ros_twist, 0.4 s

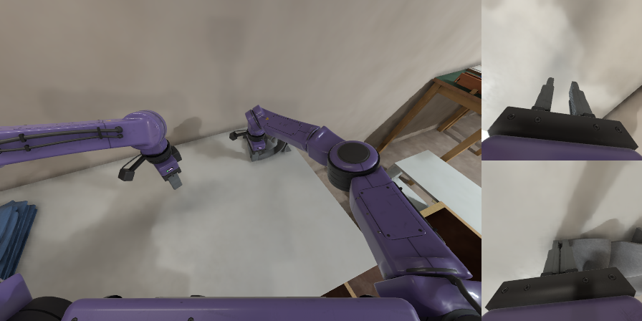R 628 -58 818, 0 0 -100, 96 26 0, 6. L 423 209 951, 0 -1 -100, 76 66 0, 32. Base. Head 0 52. Camera 125 0 1426, 62 0 -78, 0 -100 0

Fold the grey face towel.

right_twist: {linear: {x: -0.077, y: -0.012, z: 0.036}, angular: {x: -0.01, y: -0.01, z: 0.06}}
right_gripper: {position: 0.001}
left_twist: {linear: {x: 0.000, y: 0.000, z: 0.000}, angular: {x: 0.00, y: 0.00, z: 0.00}}
left_gripper: {position: 0.032}
cmd_vel: {linear: {x: 0.000, y: 0.000}, angular: {z: 0.000}}
head: {pan: 0.00, tilt: 0.00}
